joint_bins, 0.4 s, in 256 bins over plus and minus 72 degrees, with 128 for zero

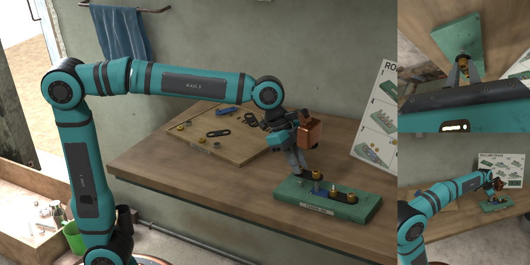R joints 45 -3 106 -15 60 41, 467 -480 951, 6 -37 -92, 99 16 0, 20. Camera -495 -1451 1809, 49 74 -46, 78 -61 -14

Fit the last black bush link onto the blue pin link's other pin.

128 128 130 128 126 129 1
